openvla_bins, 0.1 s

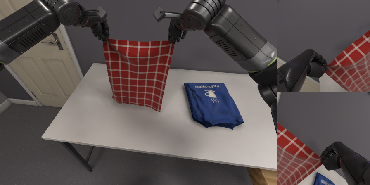R 138 -213 528, 0 42 91, -1 -91 42, 0, tips 16 48 121, 21 58 125, 4 56 124, -12 53 122, -28 55 109. L -147 -236 556, 11 44 89, -24 88 -40, 0, tips 17 -45 123, 22 -55 125, 4 -47 125, -12 -47 122, -28 -49 110. Base. Head -3 45. Camera 1486, 0 -71 -71

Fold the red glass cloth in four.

128 128 128 128 128 128 0 128 128 128 128 128 128 128 128 128 128 128 128 128 128 128 128 128 128 128 128 128 0 128 128 128 128 128 128 128 128 128 128 128 128 128 128 128 128 128 128 128 128
